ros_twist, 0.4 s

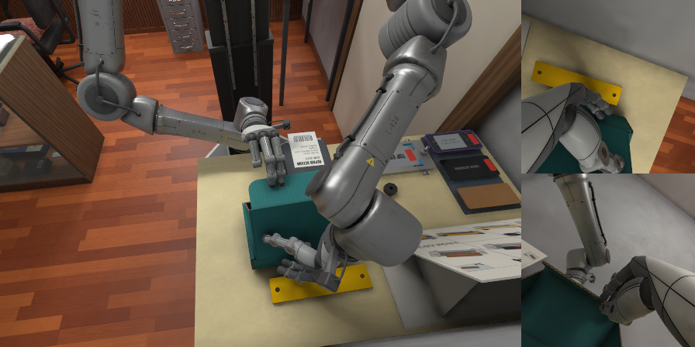R 551 -38 980, 95 -4 -32, 32 -2 95, 0, tips 18 47 133, 24 62 135, 6 64 134, -11 47 60. L 672 -63 903, -51 -70 -50, -40 -33 86, 71, tips 12 -7 134, 26 -94 135, 6 -96 136, -11 -44 71. Base. Camera 810 -116 1423, -54 10 -84, 22 98 -2

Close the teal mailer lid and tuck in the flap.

right_twist: {linear: {x: -0.001, y: 0.002, z: -0.013}, angular: {x: 0.00, y: 0.14, z: -0.01}}
right_gripper: {position: 0.000}
right_thumb: {thumb_x: -0.005, thumb_y: -0.025, thumb_z: 0.017}
right_index: {index_x: 0.003, index_y: 0.011, index_z: 0.007}
right_middle: {middle_x: 0.000, middle_y: 0.012, middle_z: 0.006}
right_ring: {ring_x: 0.000, ring_y: 0.000, ring_z: 0.000}
left_twist: {linear: {x: 0.000, y: 0.000, z: 0.000}, angular: {x: 0.00, y: 0.00, z: 0.00}}
left_gripper: {position: 0.055}
left_thumb: {thumb_x: 0.000, thumb_y: 0.000, thumb_z: 0.000}
left_index: {index_x: 0.000, index_y: 0.000, index_z: 0.000}
left_middle: {middle_x: 0.000, middle_y: 0.002, middle_z: 0.000}
left_ring: {ring_x: 0.000, ring_y: 0.000, ring_z: 0.000}
cmd_vel: {linear: {x: 0.000, y: 0.000}, angular: {z: 0.000}}
